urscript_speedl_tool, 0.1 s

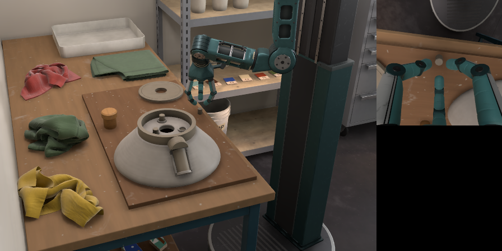R 48 800 1570, 0 100 0, -3 0 -100, 30, tips 0 -24 152, 20 11 152, -20 12 153. Base. Camera 1673, 0 50 87, 100 0 0

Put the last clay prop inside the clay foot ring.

speedl(in_tool([0.004, -0.001, 0.094, 0.00, 0.00, 0.00]), a=5)
rq_move(203)
set_thumb([0.000, 0.000, 0.000])
set_index([0.000, 0.000, 0.000])
set_middle([0.000, 0.000, 0.000])
set_base([0.000, 0.000, 0.00])
